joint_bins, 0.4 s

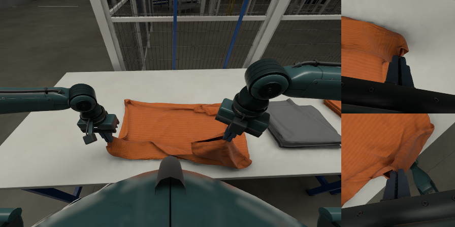R joints 96 55 -96 133 92 -86 -71, 328 -179 988, 1 1 -100, -52 -85 -1, 2. L joints 97 57 -116 120 83 -71 62, 378 238 894, -1 0 -100, 1 100 0, 3. Torso joints 415. Base. Head 0 48. Camera 108 0 1341, 67 0 -74, 0 -100 0

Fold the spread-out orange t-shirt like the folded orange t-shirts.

145 139 129 122 146 121 148 0 133 134 122 125 130 131 119 0 126 128 128 128 128 128
